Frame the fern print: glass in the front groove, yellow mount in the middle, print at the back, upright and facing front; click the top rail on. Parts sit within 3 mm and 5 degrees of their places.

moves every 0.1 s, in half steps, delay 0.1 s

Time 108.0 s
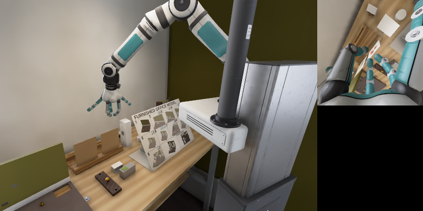C519 R434583454487597521549525417023t500480647i613463629m512515647r488516647l388464630e522461423

R442520414503466503500
R443526416500478503500
R446534419500490503500
R450536423501496501500
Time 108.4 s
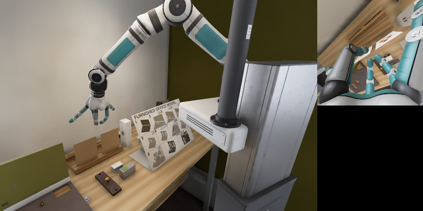C519 R421588436480596519570528434023t500480647i613463629m512515647r488516647l388464630e515467416

R461530440
R475520460499500501500
R489508480
hold
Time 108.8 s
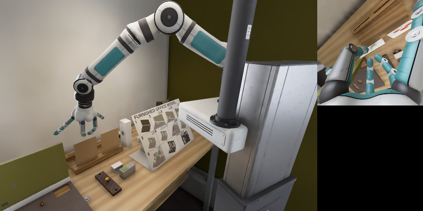C519 R411595422480596519571528436023t500480647i613463629m512515647r488516647l388464630e508476410

hold
hold
R506512500
R506528500
